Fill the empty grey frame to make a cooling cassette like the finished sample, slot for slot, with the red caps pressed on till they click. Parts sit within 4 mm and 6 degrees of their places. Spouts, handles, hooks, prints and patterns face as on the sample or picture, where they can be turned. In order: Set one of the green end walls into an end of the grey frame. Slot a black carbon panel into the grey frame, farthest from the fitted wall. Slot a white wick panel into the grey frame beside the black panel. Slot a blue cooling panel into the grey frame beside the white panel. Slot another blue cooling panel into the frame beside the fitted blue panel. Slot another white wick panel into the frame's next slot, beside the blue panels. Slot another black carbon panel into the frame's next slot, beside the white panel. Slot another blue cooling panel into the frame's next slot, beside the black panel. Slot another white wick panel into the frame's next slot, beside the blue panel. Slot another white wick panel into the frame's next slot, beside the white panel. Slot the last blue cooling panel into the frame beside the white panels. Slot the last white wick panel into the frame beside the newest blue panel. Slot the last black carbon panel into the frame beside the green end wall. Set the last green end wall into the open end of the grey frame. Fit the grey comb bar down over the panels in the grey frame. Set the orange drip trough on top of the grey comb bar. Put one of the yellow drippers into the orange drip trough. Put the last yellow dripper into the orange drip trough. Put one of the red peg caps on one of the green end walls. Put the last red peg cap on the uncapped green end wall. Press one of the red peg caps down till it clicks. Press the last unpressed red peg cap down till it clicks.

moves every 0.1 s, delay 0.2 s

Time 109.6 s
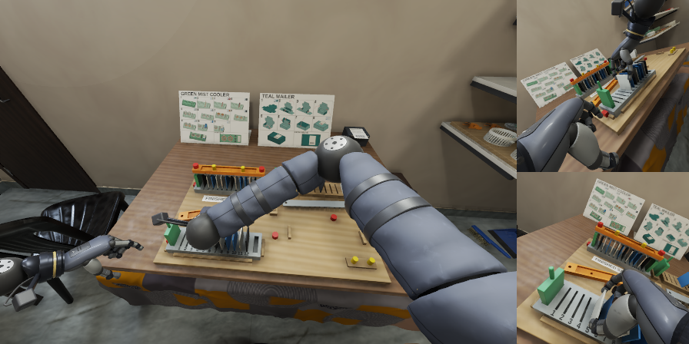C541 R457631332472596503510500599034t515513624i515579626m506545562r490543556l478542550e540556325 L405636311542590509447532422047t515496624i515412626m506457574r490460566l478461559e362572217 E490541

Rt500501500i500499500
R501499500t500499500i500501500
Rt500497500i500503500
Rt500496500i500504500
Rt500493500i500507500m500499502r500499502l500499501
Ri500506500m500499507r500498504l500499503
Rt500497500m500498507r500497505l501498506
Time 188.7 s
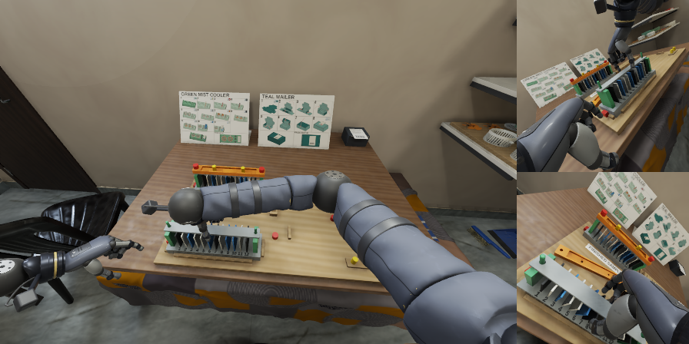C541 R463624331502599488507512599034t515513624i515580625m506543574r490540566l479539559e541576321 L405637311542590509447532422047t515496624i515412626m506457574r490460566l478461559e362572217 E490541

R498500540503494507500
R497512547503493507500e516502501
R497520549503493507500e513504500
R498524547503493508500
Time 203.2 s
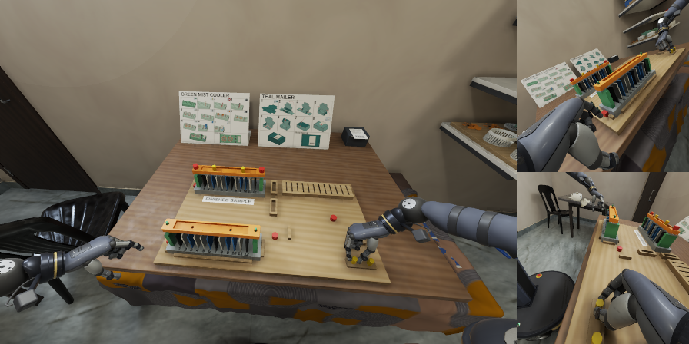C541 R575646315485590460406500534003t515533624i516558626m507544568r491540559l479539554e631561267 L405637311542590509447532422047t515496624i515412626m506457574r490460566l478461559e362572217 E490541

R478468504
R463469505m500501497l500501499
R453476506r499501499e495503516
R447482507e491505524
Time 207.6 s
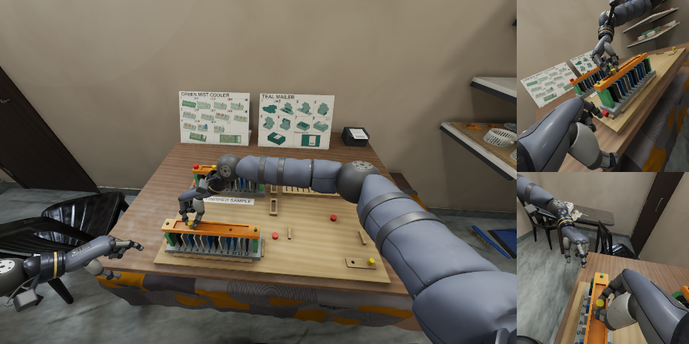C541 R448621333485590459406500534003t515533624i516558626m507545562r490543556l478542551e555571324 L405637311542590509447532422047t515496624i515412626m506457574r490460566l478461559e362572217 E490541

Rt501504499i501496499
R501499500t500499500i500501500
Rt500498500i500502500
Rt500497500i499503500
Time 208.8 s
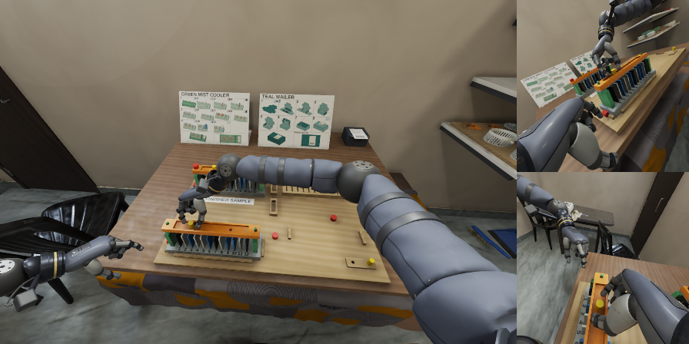C541 R449621333485590459406500534020t515523624i515572626m507544570r490540563l478540555e555571324 L405637311542590509447532422047t515496624i515412626m506457574r490460566l478461559e362572217 E490541

R500490500m500500502
R503481499r500500501
R517477498500499500500l500500501
R532480496500498500500e532487500
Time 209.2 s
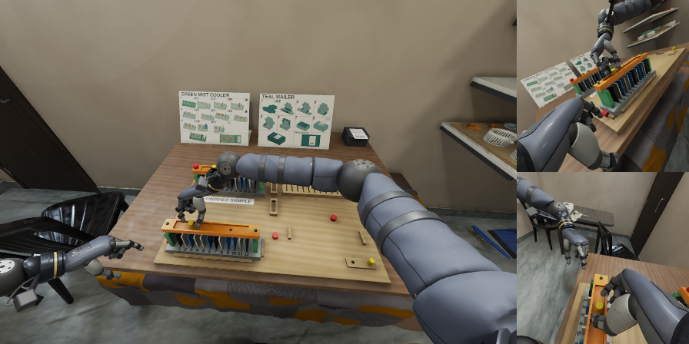C541 R449618333485590459406500534020t515522624i515572626m506543574r490541565l479539559e555570324 L405637311542590509447532422047t515496624i515412626m506457574r490460566l478461559e362572217 E490541

R546490495500498500500
R554499493499498500500
R557504493499497500500
R556505493500497500500e551502483
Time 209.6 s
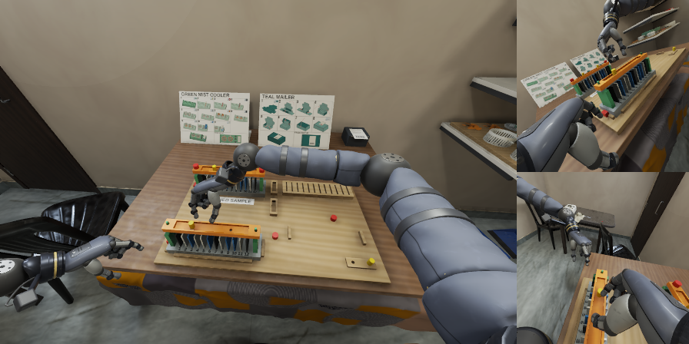C541 R464612331486590459405500532020t515522624i515572626m506543574r490541566l479539560e568566323 L405637311542590509447532422047t515496624i515412626m506457574r490460566l478461559e362572217 E490541

R556505492500497500500e549500480
R556504492e546501477
R556504493499498500500e544500474
R556505493499497499500
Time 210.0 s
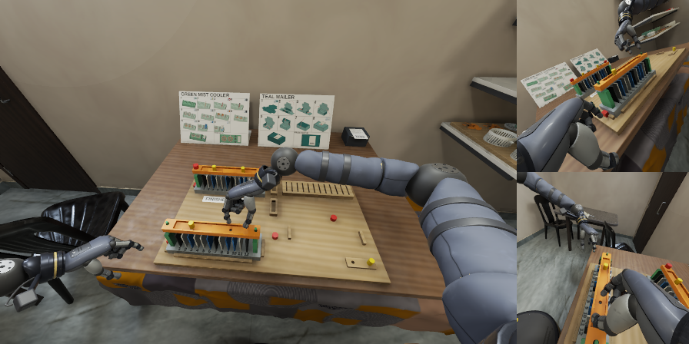C541 R488614327487590459404499528020t515522624i515572626m506543574r490541566l479539560e590567316 L405637311542590509447532422047t515496624i515412626m506457574r490460566l478461559e362572217 E490541

R556505493
R556505493500498500500
R556504493500497500500
R555504493
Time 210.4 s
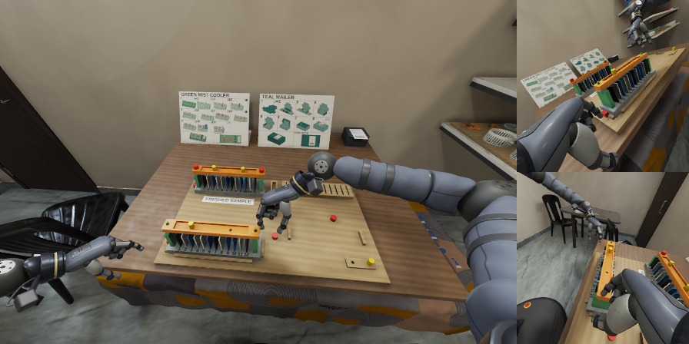C541 R512616324489590458403500526020t515522624i515572626m506543574r490541566l479539560e608567303 L405637311542590509447532422047t515496624i515412626m506457574r490460566l478461559e362573217 E490541

R555505493499498500500
R556505493499497500500
R556504493
R556504493500498499500
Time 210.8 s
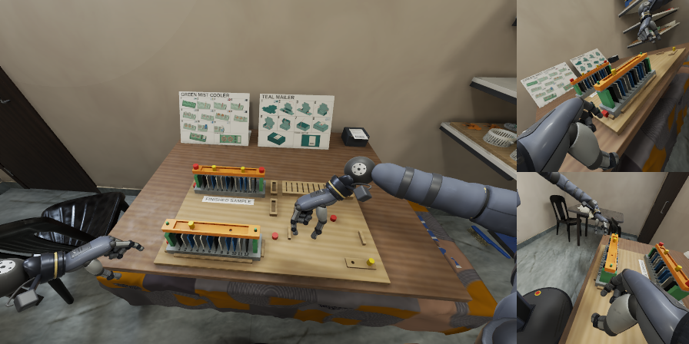C541 R536618320489590458403499523020t515522624i515572626m506543574r490541566l479539560e622565287 L405637311542590509447532422047t515496624i515412626m506457574r490460566l478461559e362573217 E490541

R555505493500497499500
R555505493
R555506494499498500500
R554510494499497500500
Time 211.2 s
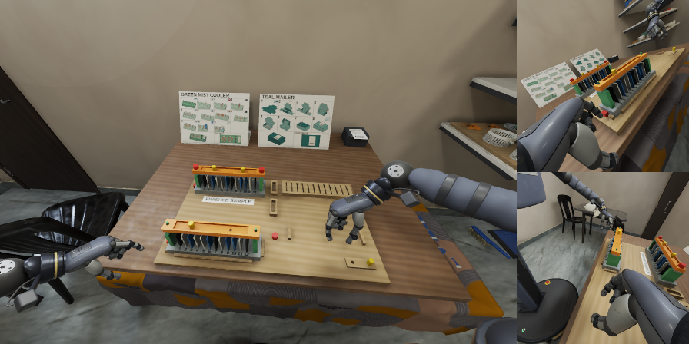C541 R560620317491590458402499519020t515522624i515572626m506543574r490541566l479539560e630560273 L405637311542590509447532422047t515496624i515412626m506457574r490460566l478461559e362573218 E490541

R548521494500497500500
R540534495500497499500
R526544497500497499500
R513547498500497499500
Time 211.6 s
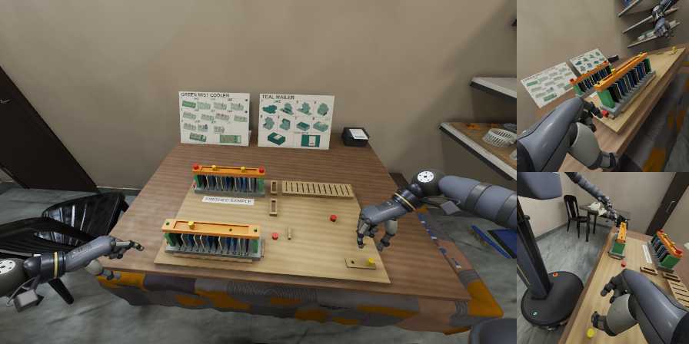C541 R581627314492590457401499516020t515522624i515572626m506543574r490541566l479539560e633557265 L405637311542590509447532422047t515496624i515412626m506457574r490460566l478461559e362573218 E490541

R504539499
R501527500e496506511
R500513500e497503508
hold
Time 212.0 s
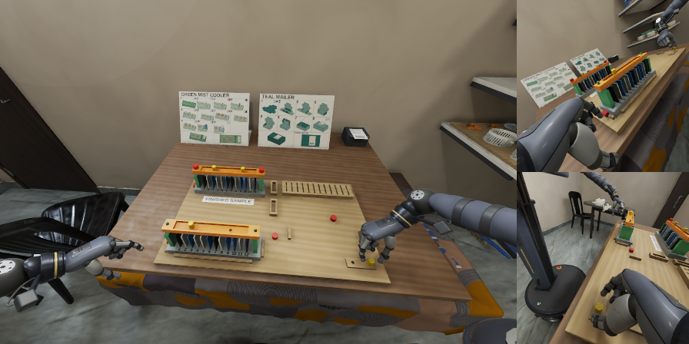C541 R587644313494590457401500513020t515522624i515572626m506543574r490541566l479539560e631562268 L405637311542590509447532422047t515496624i515412626m506457574r490460566l478461559e362573217 E490541

R500500499500500500500
hold
Rt500504500i500493500
Rt500512500i501486500
R500499500t500512500i501486500
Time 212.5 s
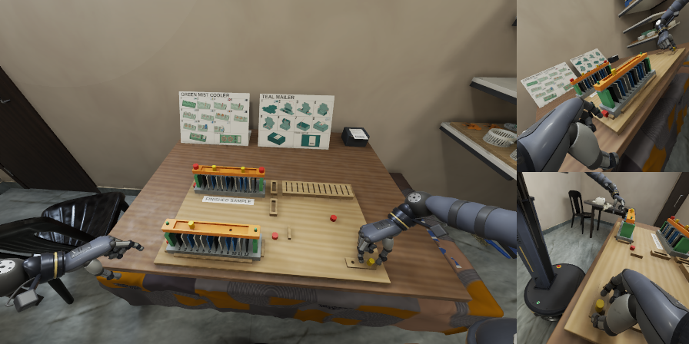C541 R587646313494590457401500513020t515522624i515572626m506543574r490541566l479539560e630562270 L405637311542590509447532422047t515496624i515412626m506457574r490460566l478461559e362573218 E490541

Rt500510500i501492499
Rt500502500i500497499
Rt500505498i501491497m500500499
R500499500t501512495i502485495m500500497r500500497l501501498
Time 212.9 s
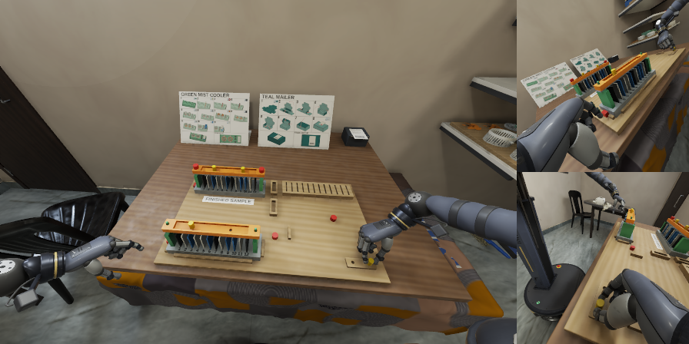C541 R587646313494590457401500513004t515532625i516560626m506543574r490541566l479539560e630562270 L405637311542590509447532422047t515496624i515412626m506457574r490460566l478461559e362573217 E490541

Rt502517493i503481493
Ri503483494m500500497r500500497l501500497
R500499500t502517494m500500497r500500497l500500497
R500491500m500500497
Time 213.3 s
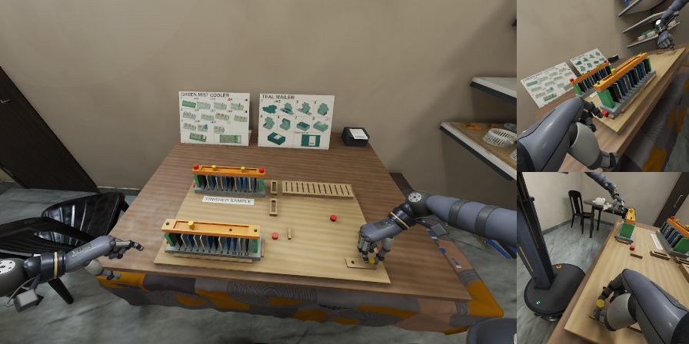C541 R587646313494590457401500513003t515532624i516558625m506544572r490541564l479539558e631562270 L405637311542590509447532422047t515496624i515412626m506457574r490460566l478461559e362573217 E490541

R496482501m500500497r500500497l500500498
R481478502m500500497r500500497l500501498
R465479504
R454481506m500500497r500501497l500501498
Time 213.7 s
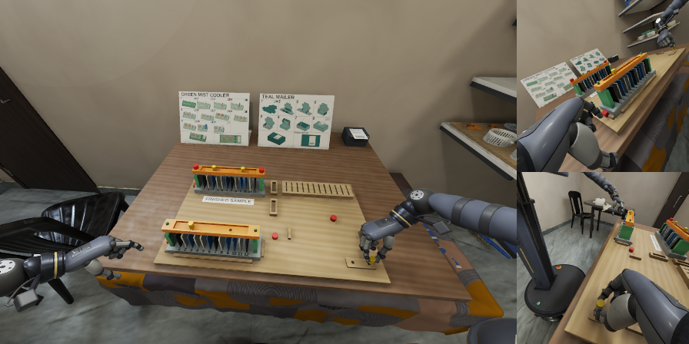C541 R586642313494590457401500513003t515533624i516558626m506544569r490541560l479539555e631561269 L405637311542590509447532422047t515496624i515412626m506457574r490460566l478461559e362573217 E490541

R448482508
R447483508m500500497l500501498
R447482507e489505523
R447482506m500501498r499501499l500501499e487505525
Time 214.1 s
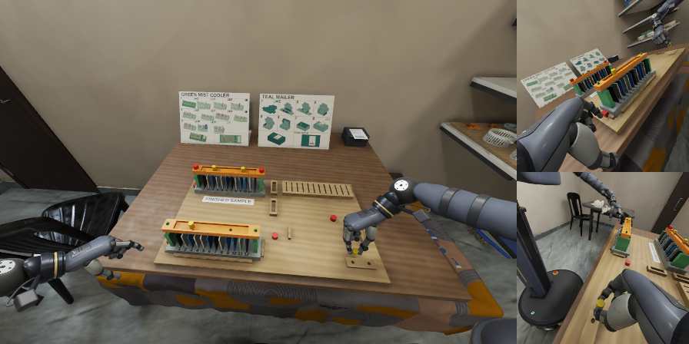C541 R569634316495590457401500513003t515533624i516558626m506544565r490541557l479541552e630562273 L405637311542590509447532422047t515496624i515412626m506457574r490460566l478461559e362573218 E490541

R447482507e484505528
R447483507
R447483507
R447482506
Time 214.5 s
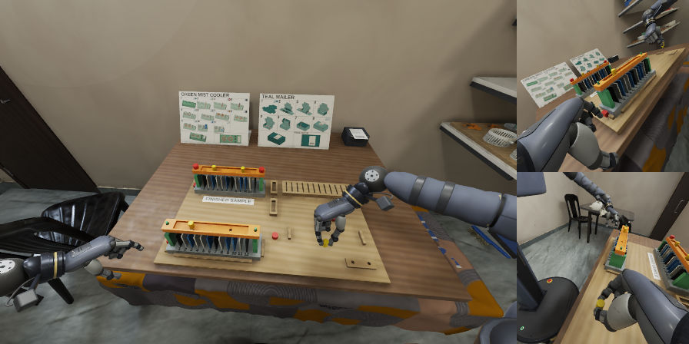C541 R546626320495590457401500513003t515533624i516558626m506545563r490542556l478542551e624564284 L405637311542590509447532422047t515496624i515412626m506457574r490460566l478461559e362572218 E490541

R447482507
R447482507e469499533
R448483507e466497532
R448483507e464497530
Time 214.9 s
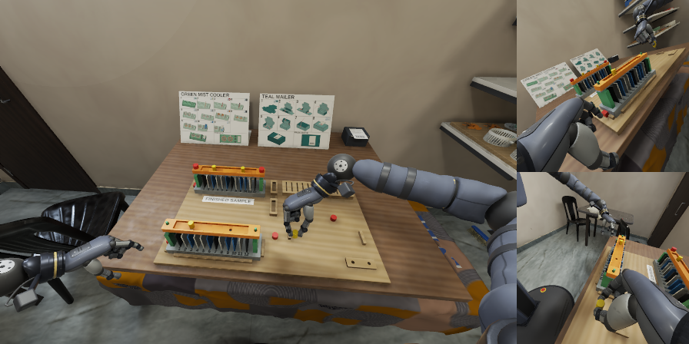C541 R526619322495590457401500513004t515533624i516558626m506545563r490542556l478542551e614566297 L405637311542590509447532422047t515496624i515412626m506457574r490460566l478461559e362572217 E490541

R447483507e460498529
R447483507e458496527
R448487507e457495524
R454502506e461501518
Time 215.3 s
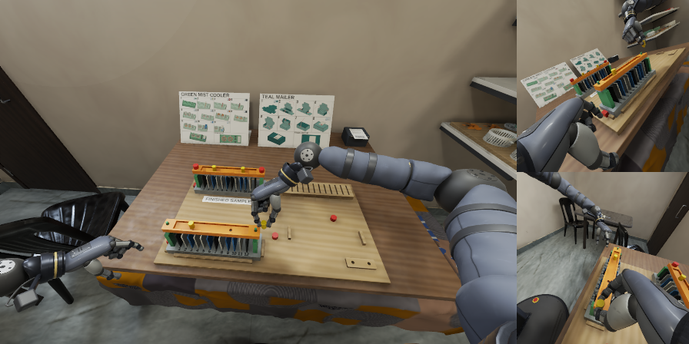C541 R500611326495590457401500513004t515533624i516558626m506545563r490542556l478542551e598565311 L405637311542590509447532422047t515496624i515412626m506457574r490460566l478461559e362573217 E490541

R463518504e466510512
R478525503e479513505
R492524501e490512501
R500515500
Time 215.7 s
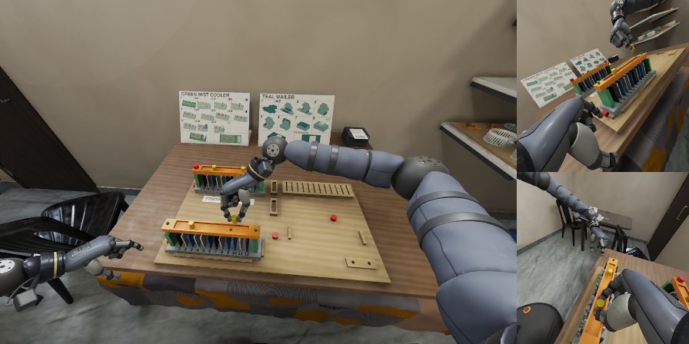C541 R481611329495590457401501513004t515533624i516558626m506545563r490542556l478542551e581566320 L405637311542590509447532422047t515496624i515412626m506457574r490460566l478461559e362572217 E490541

hold
hold
hold
Rt503517495r500501500
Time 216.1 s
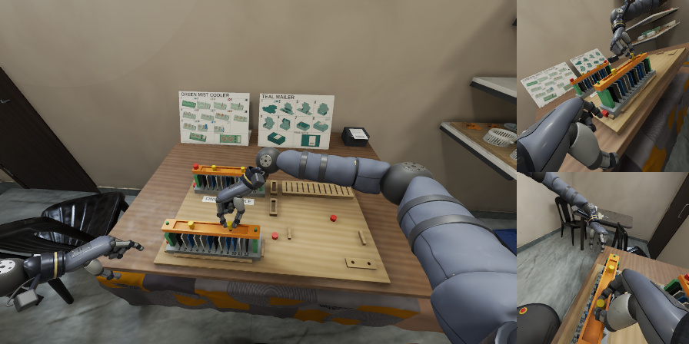C541 R478618329494590457401500513004t515533624i516558626m506545563r490542556l478542551e578569320 L405637311542590509447532422047t515496624i515412626m506457574r490460566l478461559e362573217 E490541

R500501501
R499503501
R499505500
R500506500
